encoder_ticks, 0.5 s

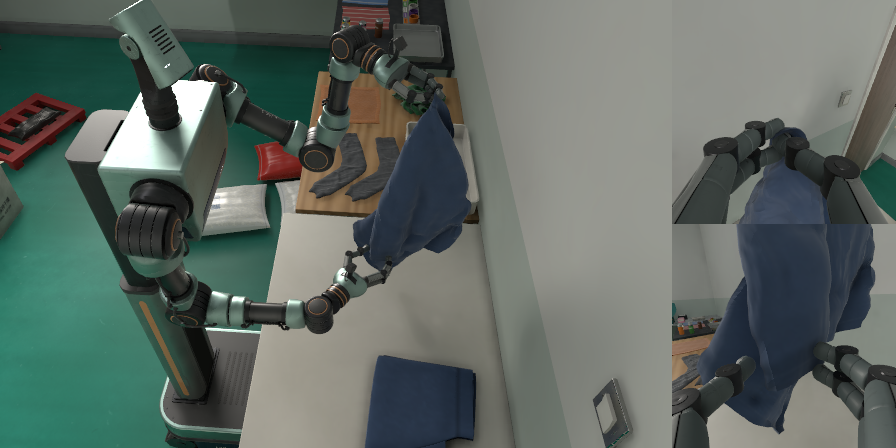R joints -6 -8 100 79 -56 4, 523 -3 273, 57 82 0, 82 -57 0, 52, tips 0 -35 145, 12 34 146, -12 34 147. L joints 55 -3 117 31 -96 84, 616 96 700, 81 -56 -20, -57 -82 0, 0, tips 0 -2 144, 12 -8 149, -12 -8 142. Torso joints 832. Base. Camera 462 -852 1336, -4 67 -74, 100 7 1
1985,1954,3180,2951,1407,2097,52,0,-35,145,12,34,146,-12,34,147,2672,2012,3379,2401,960,3006,0,0,-2,144,12,-8,149,-12,-8,142,832,0,0,2048

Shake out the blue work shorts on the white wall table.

1985,1954,3180,2951,1407,2097,35,0,-26,145,12,25,146,-12,25,147,2672,2012,3380,2401,960,3007,0,0,-27,125,12,24,131,-12,-1,139,832,0,0,2048
